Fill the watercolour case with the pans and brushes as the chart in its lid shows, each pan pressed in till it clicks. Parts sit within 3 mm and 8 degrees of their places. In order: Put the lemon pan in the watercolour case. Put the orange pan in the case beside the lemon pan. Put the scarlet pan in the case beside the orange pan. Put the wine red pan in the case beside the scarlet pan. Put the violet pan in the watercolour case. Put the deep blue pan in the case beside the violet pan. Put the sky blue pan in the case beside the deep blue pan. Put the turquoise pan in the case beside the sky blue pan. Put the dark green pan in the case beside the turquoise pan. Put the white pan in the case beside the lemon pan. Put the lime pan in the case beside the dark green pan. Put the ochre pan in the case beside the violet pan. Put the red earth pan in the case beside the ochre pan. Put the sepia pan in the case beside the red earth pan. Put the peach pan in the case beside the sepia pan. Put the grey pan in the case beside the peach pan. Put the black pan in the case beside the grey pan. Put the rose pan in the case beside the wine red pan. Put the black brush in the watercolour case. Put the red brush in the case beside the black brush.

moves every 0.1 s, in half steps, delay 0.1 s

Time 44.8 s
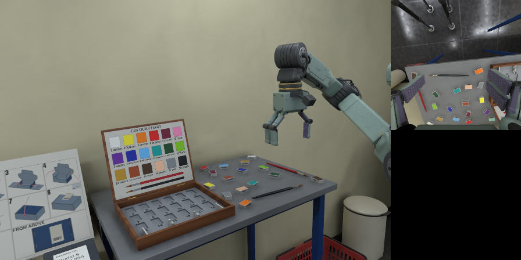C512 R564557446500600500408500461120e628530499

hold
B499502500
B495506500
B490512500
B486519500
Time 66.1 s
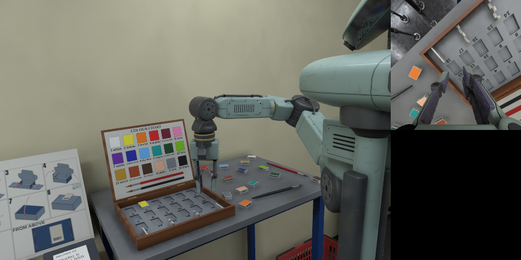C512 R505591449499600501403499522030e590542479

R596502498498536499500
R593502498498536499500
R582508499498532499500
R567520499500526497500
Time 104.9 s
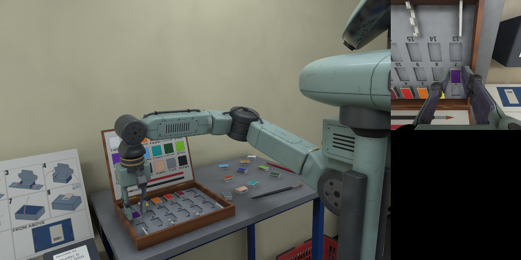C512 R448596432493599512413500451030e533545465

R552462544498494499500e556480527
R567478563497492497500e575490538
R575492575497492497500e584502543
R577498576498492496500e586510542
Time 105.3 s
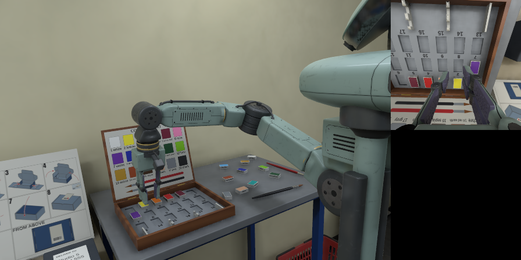C512 R461591444493599510415500447030e548543473

R580500579498492496500e589510537
R578502578498492496500e587512530
R578502578498492496500e589514526
R578500578495492496500e585516520
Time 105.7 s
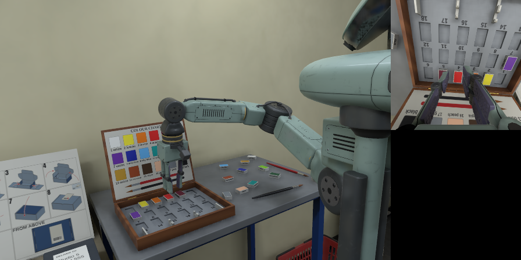C512 R479591461495599509419501442030e567546480

R577500576495492496500e585516515
R577500576498492496500e582516509
R578500578498490496500e577516505
R577500576498490496500e575514501
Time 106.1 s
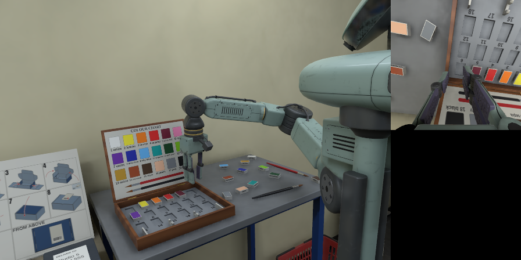C512 R495591477496600506423501437030e585550482

R577502579497492497500
R578502578497492497500e572498490
R578500578498492496500e570482483
R578498578500492497500e561490484
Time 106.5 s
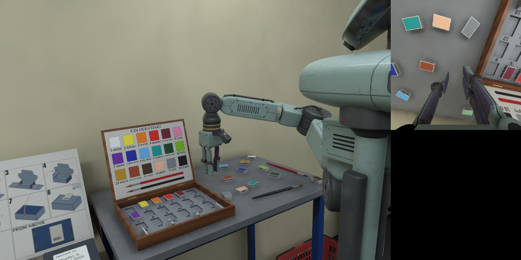C512 R512591494498600503427501432030e601550480

R577500579498492499500e553504487
R577502579497492497500
R577500576498492496500
R578502578498492496500e536496486
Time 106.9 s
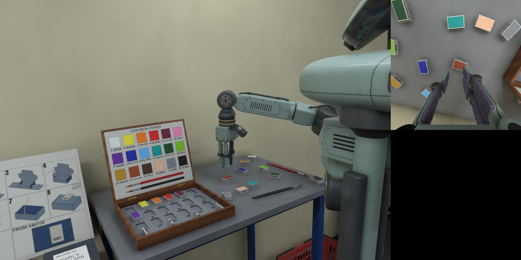C512 R528591511499600501431500427030e611552478

R571510568498492499500e533482483
R554520554498494499500e523492488
R534524534
R515522516501498498500
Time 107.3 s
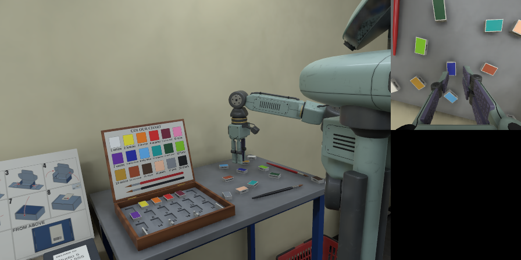C512 R540595522500600499434499424030e616551476

R503516503
R500510500
R500506500
hold
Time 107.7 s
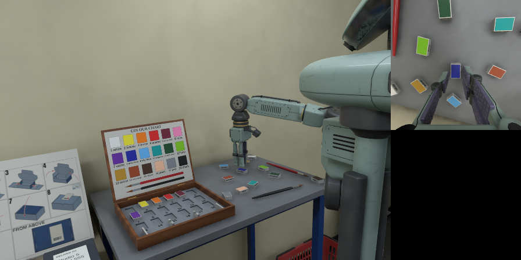C512 R541597523500600500435500424030e616552476

hold
hold
R500514500500500500506
R502528501
R502532501
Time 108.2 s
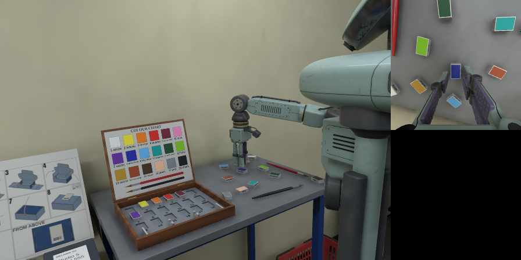C512 R541599523500600500435500424034e617554476

R501526498
R501516498
hold
hold
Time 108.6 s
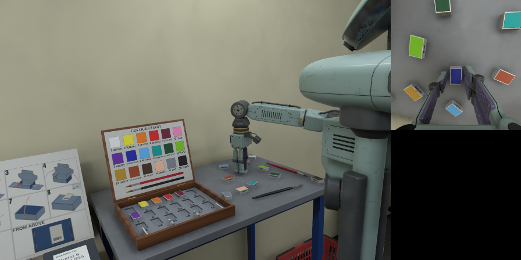C512 R541604523500600500435500424036e618556476

hold
R499500502500500500478
hold
R500500500
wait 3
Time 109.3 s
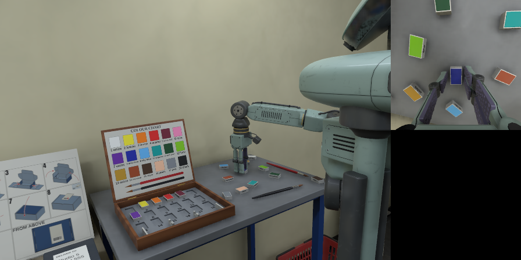C512 R541604523500600500435500424036e617556477

hold
hold
hold
hold
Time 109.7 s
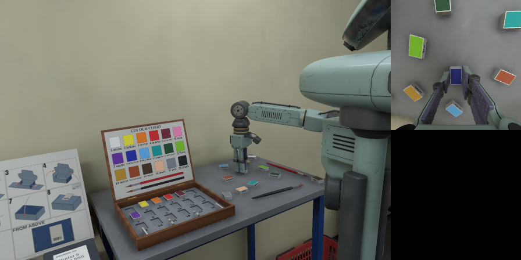C512 R541604523500600500435500424024e617556477

hold
hold
R500494500
R500484500
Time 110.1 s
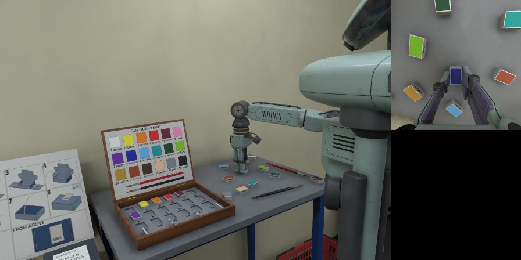C512 R541604523500600500435500424024e617556476

R494464495e495476496
R485440484500502500500e488462495
R466436466500504500500e477462499
R442452445500508500500e469470502
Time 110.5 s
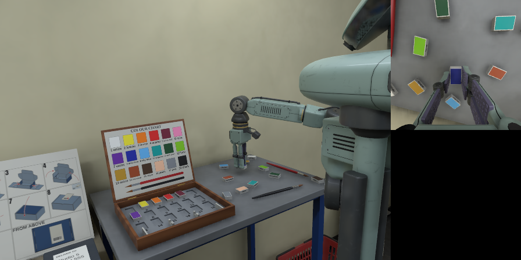C512 R539594520500600500434500425024e615550476

R425476428498510499500e462480507
R420490421498510499500e458482509
R417498419499508502500e453484509
R419500420499508502500e448484508
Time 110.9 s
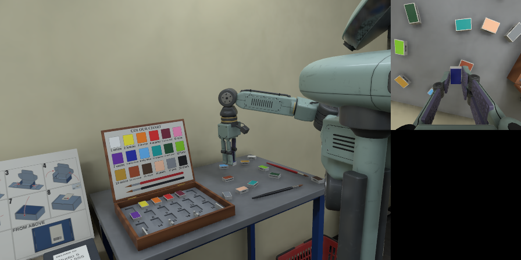C512 R521589503500600500429501430024e606545478

R420500421499510502500e443486509
R419500420499510502500e438486508
R417500419500510500500e432484505
R416500420500510500500e425484502
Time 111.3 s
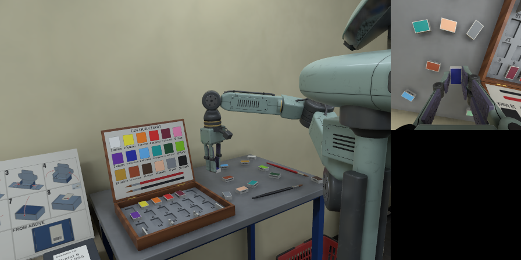C512 R503589486501600500424501435024e592542479

R419500420499508502500e425486499
R420500421499508502500e423486495
R420498421499510502500e419492494
R417500419499510502500e408516497
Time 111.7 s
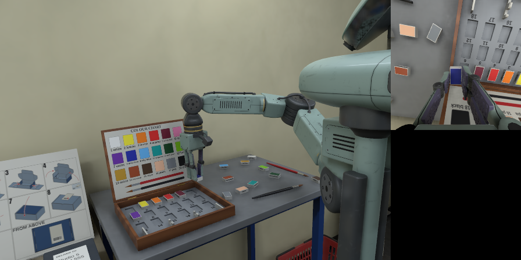C512 R488589471500600500420500440024e575539478

R419500423502510501500e409518493
R419500423502510501500e408506482
R419500420500508500500e408494472
R419504420499508502500e414492466
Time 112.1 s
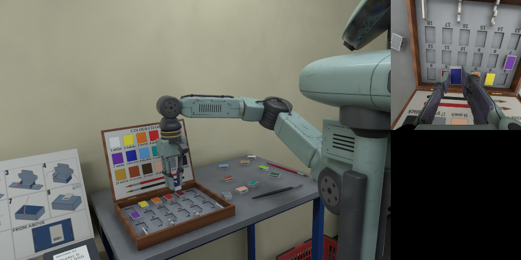C512 R471589454501600500416501446024e555541474

R428512428499508502500
R445526445500506503500
R465532467500504503500
R485528487
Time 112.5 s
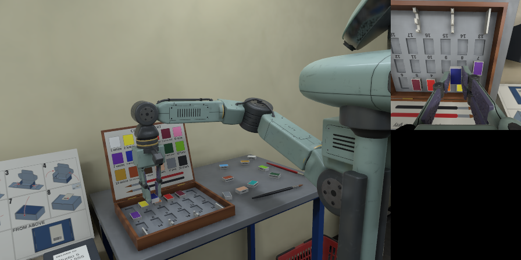C512 R457593440500600500413500450024e541542469

R497518497
R502512501
R502508501
hold
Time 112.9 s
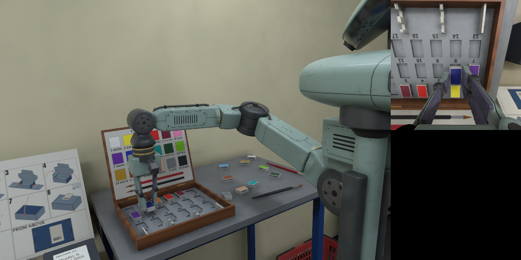C512 R456597439500600500413500451024e541544470

hold
hold
R501508498
R501516498
R500518500
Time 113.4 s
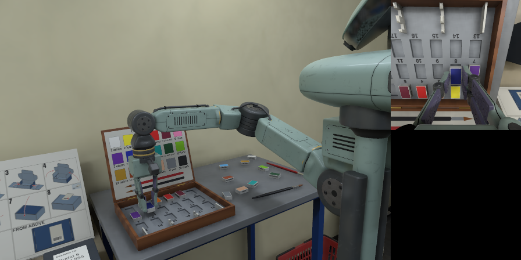C512 R456599439500600500413500451024e541544470

R500514500
R500514500
R500518500
R500522500
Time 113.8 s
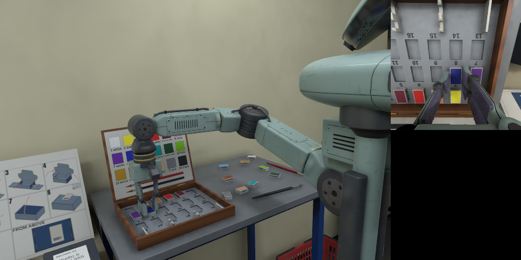C512 R456601439499600500413500451024e541546470

R500530500e500506503
R500534500
R500530500
R500514500
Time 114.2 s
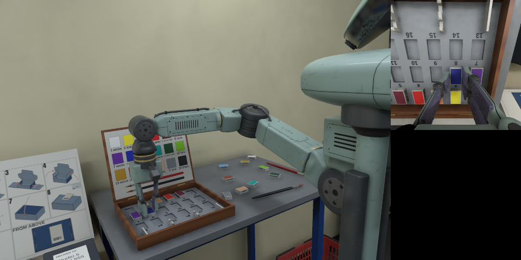C512 R456601439499600500413499451024e541545470

R500498500
R500494500
hold
hold
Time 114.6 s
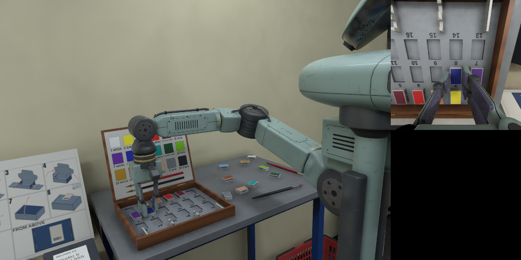C512 R456601439499600500413499451024e541545470

R500494500498500499510
R500494500498500499506
hold
hold
R500494500
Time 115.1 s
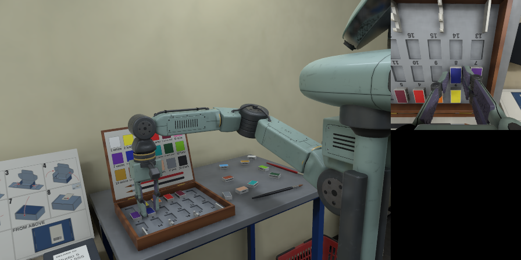C512 R456601439500600499413499451030e541545470

R500480500
R513466509502498501500
R538460527502490501500e541478511
R559462548500482500500e566480522
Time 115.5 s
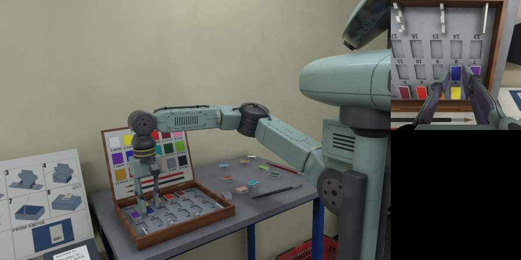C512 R458596440499600500414499449030e545542471

R572472567500476500500
R576484578500474500500
R576496583501472498500
R575500585501470498500e583512523
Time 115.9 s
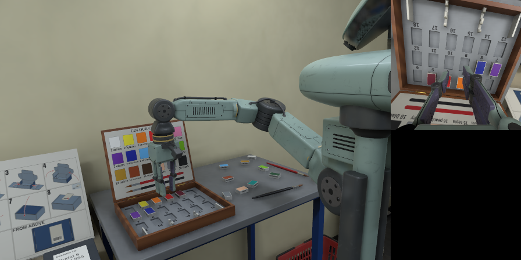C512 R473590455499600500424499435030e563543478

R573500584498472499500e579512518
R572498585498472499500e576516515
R573500586501470498500e575518511
R572500588501470498500
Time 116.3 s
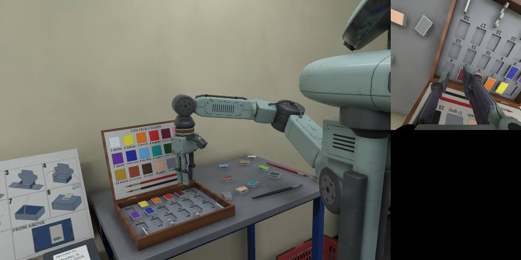C512 R491590476499600500442499418030e580546481

R567500588501472498500
R564500594501470498500
R559502598501470498500e544516501
R554502596500470500500e537504497
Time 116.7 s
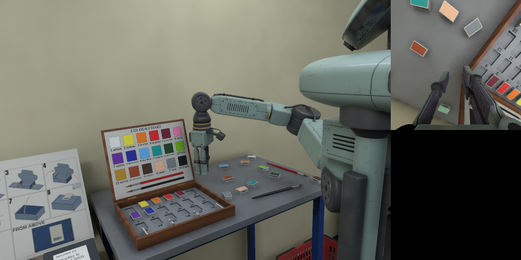C512 R503590493499600500459499409030e592551482

R552502597501470498500e531486492
R550500598503470500500e522486493
R552500602503470500500e513496498
R548504601501470498500e502508501
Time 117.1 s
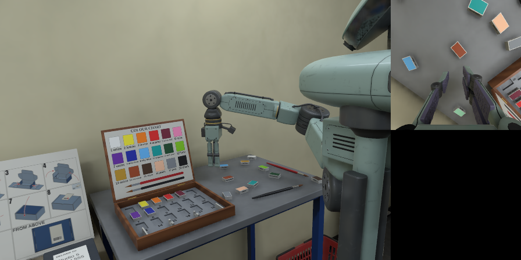C512 R514590514499600500480499402030e597550481

R545508601501470498500e490512505
R534514592501474498500e478514507
R520522578501478498500e474514506
R507526553503484500500
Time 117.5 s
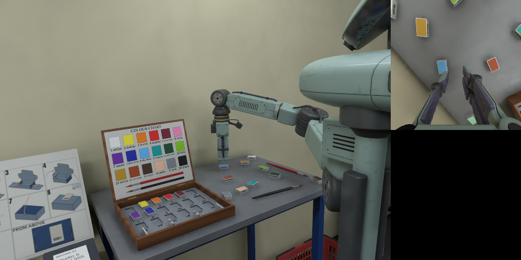C512 R524593536500600499501499400030e593553482

R499522523
R498516506
R498510499
R498506499
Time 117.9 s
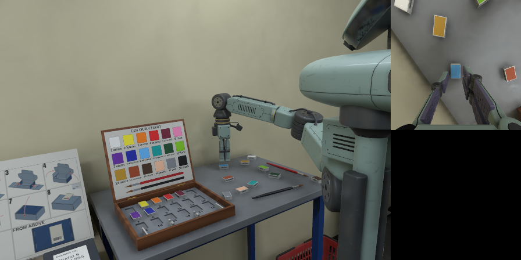C512 R524597539500600500505500400030e592555483

hold
hold
hold
hold
R499514502500500500506
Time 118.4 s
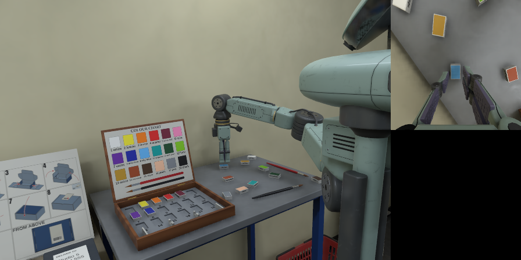C512 R524597539500600500504500400030e592555483

R496528502
R497532500
R500526500
R502516501
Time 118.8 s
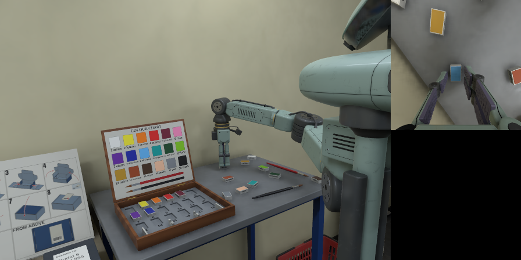C512 R523602539500600500504500400036e593558484

hold
hold
hold
R500500500500500500478
hold
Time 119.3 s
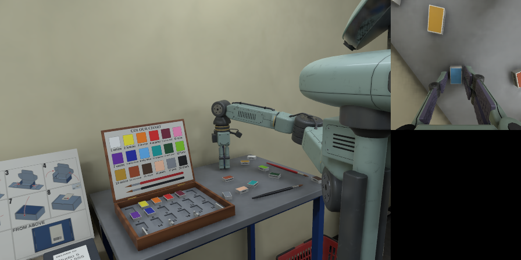C512 R523604539500600500504500400036e593559484

hold
hold
hold
hold
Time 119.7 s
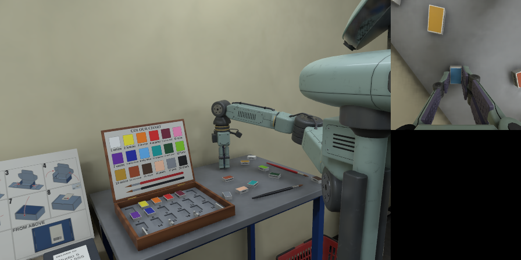C512 R523604539500600500504500400024e593559484

hold
hold
hold
hold
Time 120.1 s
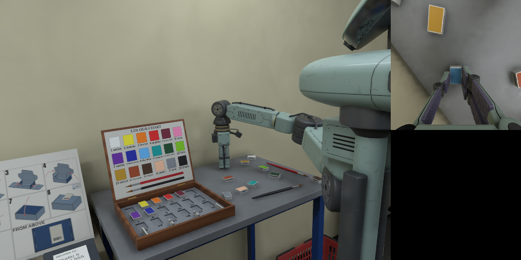C512 R523604539500600500504500400024e593559484

R500494500
R500484500
R498466490500502500500e498478496
R495446472500506500500e504466493
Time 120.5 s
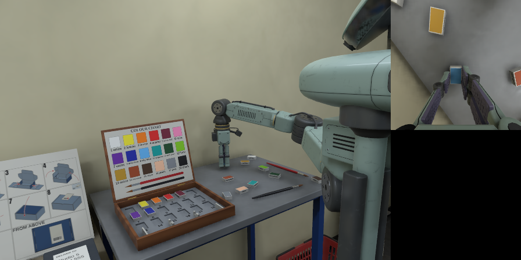C512 R523600539500600500504500400024e592557483

R488438450500514500500e511464491
R476448427500520500500e512470492
R465468412498526499500e508478494
R457484405498528499500e501484496
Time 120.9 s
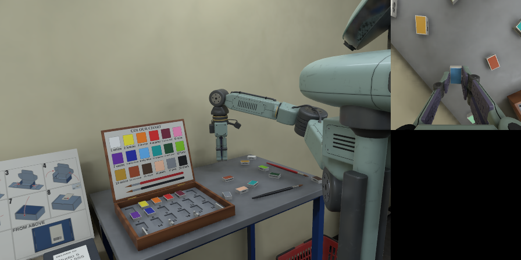C512 R518590524500600501490501401024e595550481

R454496406497528500500e498488496
R453500404497530500500
R453498404497530500500
R453498402499530502500
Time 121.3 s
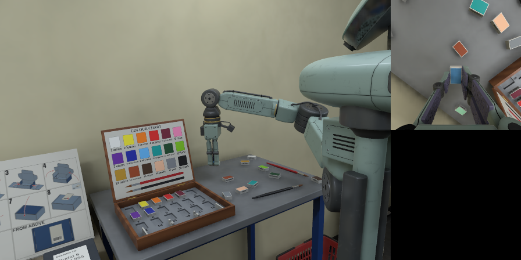C512 R509589504501600500469501405024e593547481

R451500403499530502500e477480496
R447500405500530500500e465474494
R446500409498530499500e456480496
R440502410497532500500e449482496
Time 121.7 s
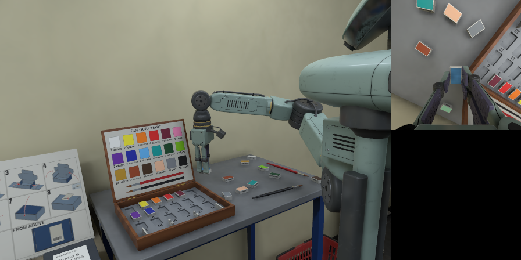C512 R496589481501600500446501416024e586543480

R438500413499532502500e443480493
R438500415499530502500e440480491
R435500413499532502500e431484488
R435502416500532500500e424508493
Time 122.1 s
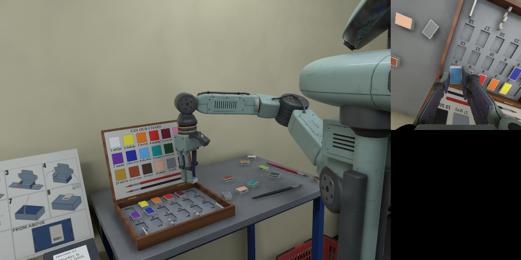C512 R483589463501600500428501431024e573539478

R435504419500530500500e421512491
R434510420499530502500e425502483
R436516430500528503500e429496479
R445524450500522503500e442502482
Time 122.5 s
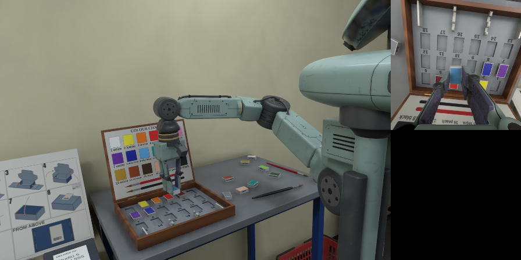C512 R471591448501600500416500445024e556540475

R462530470499514502500
R483526489
R497518497
R502512501
